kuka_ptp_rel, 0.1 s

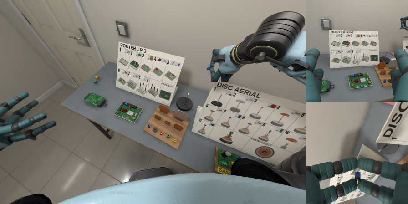R joints 74 83 -52 136 -109 89 61, 453 -311 1171, 59 -11 -80, -78 15 -60, 0, tips 19 -6 109, 19 8 109, -19 9 109, -19 -7 109. L joints -27 16 59 140 -64 77 -134, 339 301 1181, 71 -70 -7, -70 -71 7, 112, tips 19 66 131, 19 -66 131, -19 -66 131, -19 66 131. Torso joints 766. Base. Camera 123 -11 1456, 57 -8 -81, -14 -99 0

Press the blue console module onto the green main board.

R: PTP_REL {A1 -0.02, A2 0.18, A3 0.02, A4 0.04, A5 0.07, A6 -0.13, A7 -0.05}
L: PTP_REL {A1 -0.03, A2 -0.05, A3 0.03, A4 0.12, A5 -0.01, A6 -0.02, A7 0.04}
SET_base({forward 0.4, left 3.3, turn_left 0.23})
